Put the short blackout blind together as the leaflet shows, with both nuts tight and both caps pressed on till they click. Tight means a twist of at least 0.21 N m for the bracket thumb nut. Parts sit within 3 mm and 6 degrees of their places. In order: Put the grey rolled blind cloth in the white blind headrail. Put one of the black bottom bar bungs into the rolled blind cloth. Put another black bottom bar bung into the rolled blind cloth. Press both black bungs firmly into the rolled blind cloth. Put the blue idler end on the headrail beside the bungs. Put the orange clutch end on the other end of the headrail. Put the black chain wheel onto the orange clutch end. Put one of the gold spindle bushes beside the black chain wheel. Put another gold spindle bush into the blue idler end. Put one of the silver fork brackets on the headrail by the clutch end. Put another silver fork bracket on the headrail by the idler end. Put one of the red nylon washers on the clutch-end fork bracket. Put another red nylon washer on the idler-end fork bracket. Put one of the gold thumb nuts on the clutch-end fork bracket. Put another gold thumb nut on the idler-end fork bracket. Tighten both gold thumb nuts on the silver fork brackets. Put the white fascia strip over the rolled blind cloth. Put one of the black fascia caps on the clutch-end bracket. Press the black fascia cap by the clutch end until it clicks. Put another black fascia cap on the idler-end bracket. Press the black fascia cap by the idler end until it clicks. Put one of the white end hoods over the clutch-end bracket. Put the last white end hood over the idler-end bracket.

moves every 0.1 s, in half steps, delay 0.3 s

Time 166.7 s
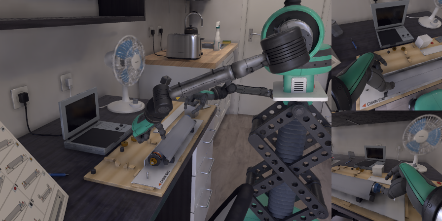C519 R525605554446566448416458534013t515527624i515567626m506543574r490540566l478539559e655591580 L486600467529585545594484469039t515490624i515416625m507457574r490459566l478461560e570524422

L505498613495498505500
L505500611493498506500e474538520
L505500613493498506500
L505498613493498508500
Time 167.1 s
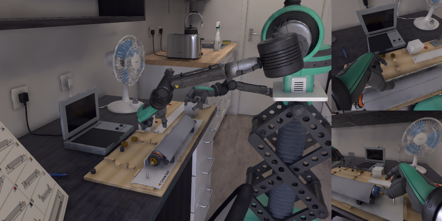C519 R525602554446566448416458534013t515527624i515567626m506544574r490540566l478539560e655592582 L487599491525588541595487470039t515490624i515416625m507457574r490459566l478461560e568527423

L507502613493498506500
L505502613493498506500
L505504613493498506500
L507504613493498508500
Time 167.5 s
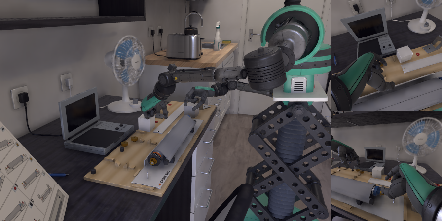C519 R525603554446566448416458534013t515527624i515567626m506544574r490540566l478539560e655592582 L488599514521590538595489471039t515491624i515416625m507457574r490459566l478461560e561536428

L507504613493498508500
L507504613493498506500
L507506613495500505500
L507504613495500507500e465530595
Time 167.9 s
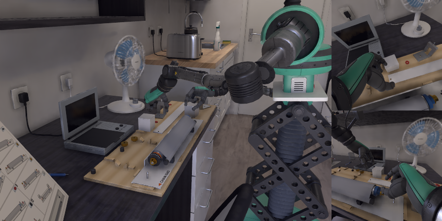C519 R525603554446566448416458534013t515527624i515567626m506544574r490540566l478539560e655592582 L489600537517593534596492473039t515491624i515416625m507457574r490459566l478461560e552548441

L507506613493498508500e468522599
L507506613493498506500
L509508612493498506500
L510506604495498505500
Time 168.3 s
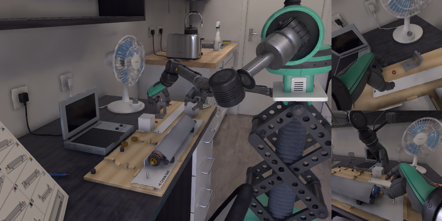C519 R525603554446566448416458534013t515527624i515567626m506544574r490540566l478539560e655592582 L490601561514594530596494473039t515491624i515416625m507457574r490459566l478461560e545557459

L510506594495500505500
L509506574497500505500
L508504549497500505500
L504502528
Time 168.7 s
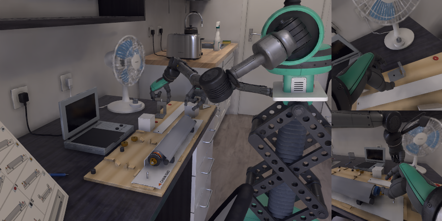C519 R525603555446566448416458534013t515527624i515567626m506544574r490540566l478539560e655592582 L492603583510596526597496475039t515491624i515416625m507457574r490459566l478461560e540560481

hold
L500500502
hold
hold
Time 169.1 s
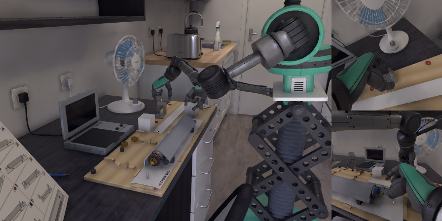C519 R525603554446566448416458534013t515527624i515567626m506544574r490540566l478539560e655592582 L493604593508597524597498475039t515491624i515416625m507457574r490459566l478461560e540561493

hold
L500508500
L500518502502500502500
L500528502
L500530502502502502500e504506497
L500522500
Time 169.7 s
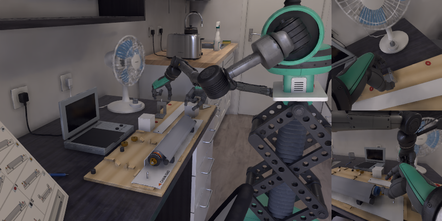C519 R525603554446566448416458534013t515527624i515567626m506544574r490540566l478539560e655592582 L493604593508597524597498475039t515491624i515416625m507457574r490459566l478461560e540561493

L500512500500500502500
L500506500
hold
hold
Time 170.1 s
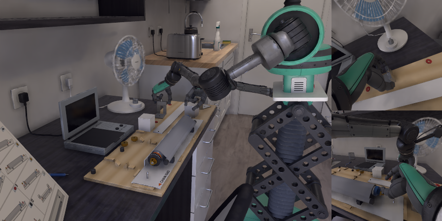C519 R525603554446566448416458534013t515527624i515567626m506544574r490540566l478539560e655592582 L493610593507597525597500474039t515491624i515416625m507457574r490459566l478461560e541562493

hold
hold
hold
L502498502
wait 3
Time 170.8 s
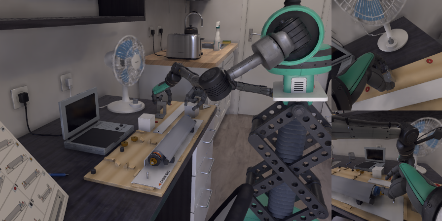C519 R525603554446566448416458534013t515527624i515567626m506544574r490540566l478539560e655592582 L493610593507597525597500474039t515491624i515416625m507457574r490459566l478461560e541563493

Lt500493500i500505500
hold
Li500505500
Lt500496500i500505500
Lt500497500i500505500
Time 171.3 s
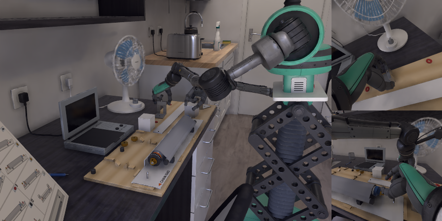C519 R525603554446566448416458534013t515527624i515567626m506544574r490540566l478539560e655592582 L493610593507597525597500474035t515487624i515418625m507457574r490459566l478461560e541563493

Lt500497500i500501500
Li500503500
Lt501492499i501509499m500500497r500500498l501499498
Lt501486498i501515498r500500497
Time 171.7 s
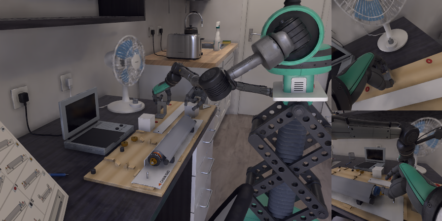C519 R525603554446566448416458534013t515527624i515567626m506544574r490540566l478539560e655592582 L493610593507597525597500474029t515483624i515423625m507457574r490459566l478461560e541563493

Lt501485497i501515497m500500497l501500497
L500492498t501483497i501517497m500500497r500500497l501500497
L502478498m500500497r500500497
L501458485m500500497r500500497l500500498
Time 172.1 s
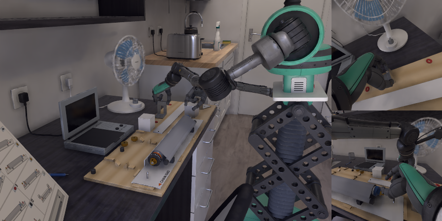C519 R525603554446566448416458534013t515527624i515567626m506544574r490540566l478539560e655592582 L493610593507597525597500474027t515482624i515424625m507457572r490459564l479460558e541563493

L503440467m500500497r500500497l500500498
L504432440
L503434418500502500500m500500497r500499497l500499498e490478416
L501446400e497476400
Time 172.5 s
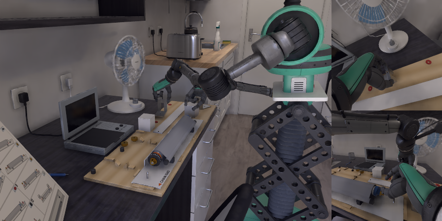C519 R525603555446566448416458534013t515527624i515567626m506544574r490540566l478539560e655592582 L493605591507597525597500474027t515482624i514424625m507457568r490460561l479461555e541562492

L500456392500502498500m500500497r500499498l500499498e507474396
L499464388500504498500e517474394
L496470386m500499498r500499498l500499499e523470395
L496474384e531464395
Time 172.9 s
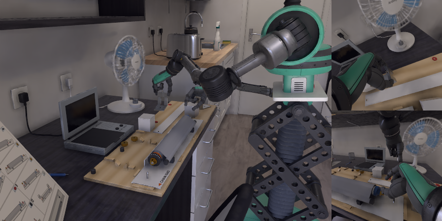C519 R525603554446566448416458534013t515527624i515567626m506544574r490540566l478539560e655592582 L494593574506597525596501474027t515482624i514425625m507457565r490459558l478460553e539558476

L496478384500502500500e538458400
L494480385e545450403
L496486384500502498500
L494488385500504498500
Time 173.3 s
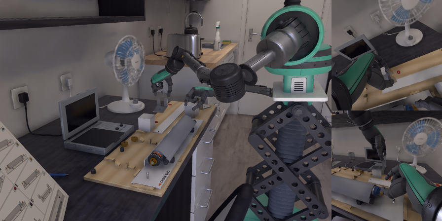C519 R525603554446566448416458534013t515527624i515567626m506544574r490540566l478539560e655592582 L493587551507597525596500472027t515482624i514425625m507456563r490458556l478459551e544552454

L492490385
L492492385500502500500
L494494385500502500500
L494496385
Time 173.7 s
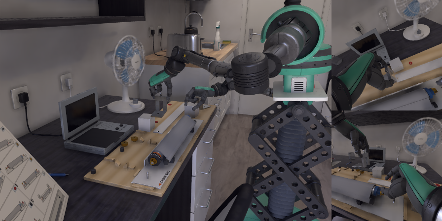C519 R525603554446566448416458534013t515527624i515567626m506544574r490540566l478539560e655591582 L492584527508597525595500470027t515482624i514425625m507456563r490458556l478459551e554541435

L492498385500502498500
L490502386500502498500
L490504386500504500500
L490508386
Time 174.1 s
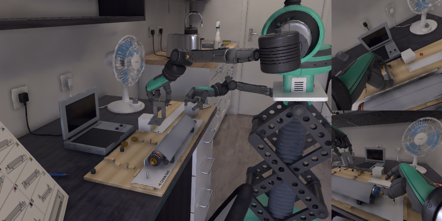C519 R525603554446566448416458534013t515527624i515567626m506544574r490540566l478539560e655591583 L491583503508597525595500469027t515482624i514425625m507456563r490458556l478459551e567525423

L490510386500502500500e535470491
L491514388t500483497i503516497m500499500r499499500
L489516392500504500500
L489522400
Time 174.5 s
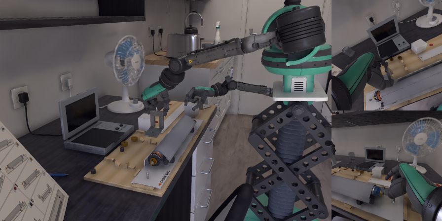C519 R525603554446566448416458534013t515527624i515567626m506544574r490540566l478539560e655591582 L489585479508597525595500468027t515482624i514425625m507456563r490458556l478459551e576512419

L488528413
L490528433500502500500
L491522457
L495514478
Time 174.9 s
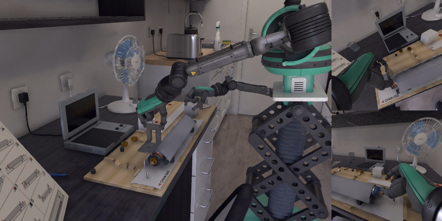C519 R525602554446566448416458534013t515527624i515567626m506544574r490540566l478539560e655592582 L487589457509597524594500466028t513482624i516424626m507455563r489457556l478459551e581511418

L498506492
hold
Lt503483497
hold
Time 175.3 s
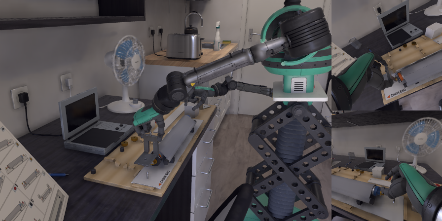C519 R525603554446566448416458534013t515527624i515567626m506544574r490540566l478539560e655592582 L485593449509597525594500466028t513482624i516424626m507455563r489457556l478459551e579513418

hold
L502504500494496501500
L504512499490492500500
L506522499488492501500
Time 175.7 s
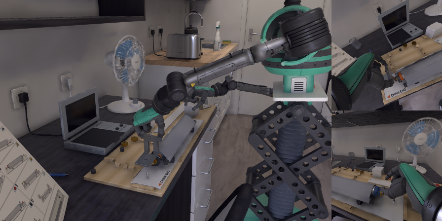C519 R525603554446566448416458534013t515527624i515567626m506544574r490540566l478539560e655592582 L485594449509597524594500466028t514482624i516424626m507455563r489457556l478459551e579514418

L506528499490492502500
L504532499
L500530500
L500524502
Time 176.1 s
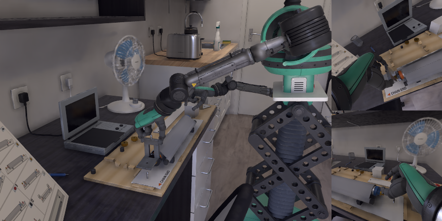C519 R525603554446566448416458534013t515527624i515567626m506544574r490540566l478539560e655592582 L486597448507598519595499470028t514482624i516424626m507455563r489457556l478459551e579513418

L501514506
L502506508
L502500508
hold
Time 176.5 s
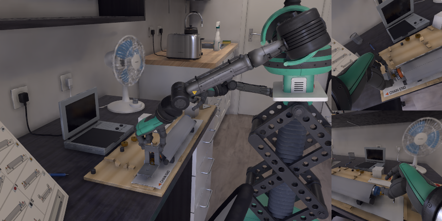C519 R525603554446566448416458534013t515527624i515567626m506544574r490540566l478539560e655592582 L486603448507598518596499472028t514482624i516424626m507455563r489457556l478459551e578514419

hold
hold
Lt503483497i500516497
hold
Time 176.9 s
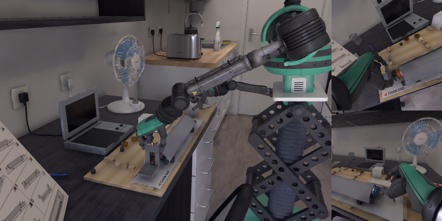C519 R525603554446566448416458534013t515527624i515567626m506544574r490540566l478539560e655592582 L486603450506598518596499471028t514482624i516424626m507455563r489457556l478459551e578514419

hold
hold
L502500502498502500500
L502504502496504501500
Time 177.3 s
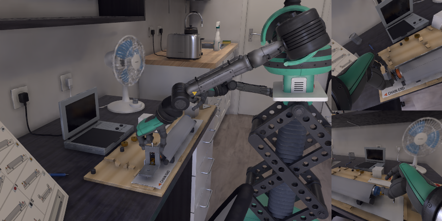C519 R525603554446566448416458534013t515527624i515567626m506544574r490540566l478539560e655592582 L486603450506598518596499472028t516482624i514425625m507455563r489457556l478459551e578514419

L500510500496504501500
L500516500
L500520500t500483497
L502522500
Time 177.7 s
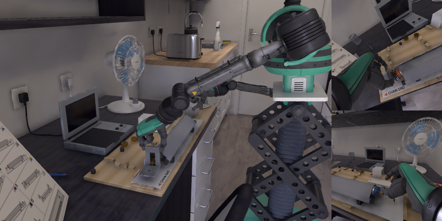C519 R525603554446566448416458534013t515527624i515567626m506544574r490540566l478539560e655592582 L487604450506599516595499470028t516482624i514425625m507455563r489457556l478459551e578514419

L502520500
L502518498
Lt498483497i502516497
hold
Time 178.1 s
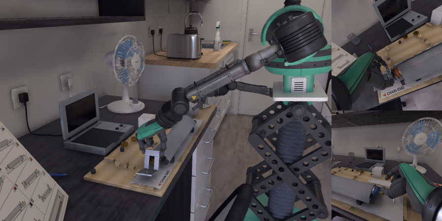C519 R525602555446566448416458534013t515527624i515567626m506544574r490540566l478539560e655592582 L487607450506599515595499469028t517482624i514425625m507455563r489457556l478459551e576516419

hold
hold
Lt497484497
L499506494
hold
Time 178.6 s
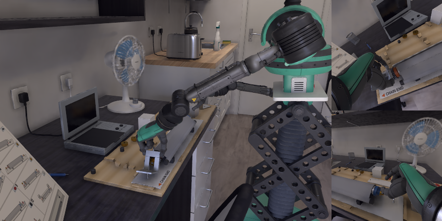C519 R525603555446566448416458534013t515527624i515567626m506544574r490540566l478539560e655592582 L487609450506599515595499469028t517482625i515425625m507455563r489457556l478459551e576517419

Lt496483497i502516497
hold
hold
hold
hold
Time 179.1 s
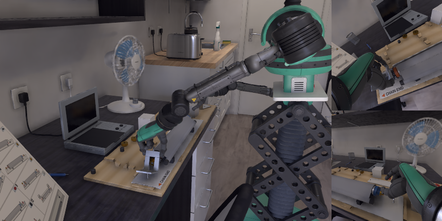C519 R525602555446566448416458534013t515527624i515567626m506544574r490540566l478539560e655592582 L487609450506599515595499469028t517482625i516425625m507455563r489457556l478459551e576517419

L499500494
L499492494
L499484494
L499476496
L500466500
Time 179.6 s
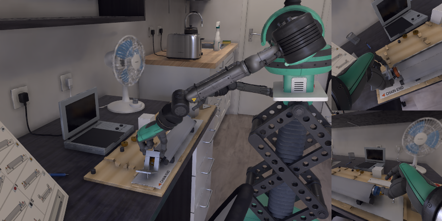C519 R525603555446566448416458534013t515527624i515567626m506544574r490540566l478539560e655592582 L487608450506599515595499469028t516482625i516425625m507455563r489457556l478459551e576517419

L500460500
L500458498
L497458496t503483497
L498466498
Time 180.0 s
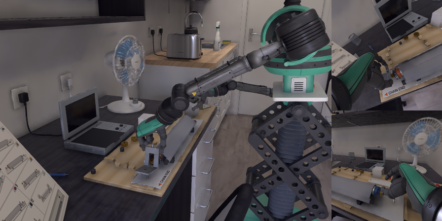C519 R525603554446566448416458534013t515527624i515567626m506544574r490540566l478539560e655592582 L487603450506599515595499469028t512482624i516425625m507455563r489457556l478459551e577515419

L500474498
hold
L500494500
hold
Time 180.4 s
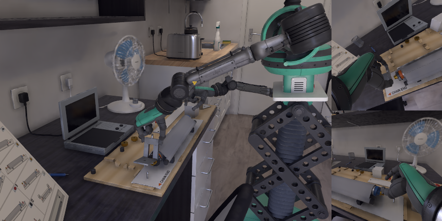C519 R525603554446566448416458534013t515527624i515567626m506544574r490540566l478539560e655592582 L486596449506599515595499469028t513482624i516425625m507455563r489457556l478459551e580511418

hold
Lt503483497
hold
hold
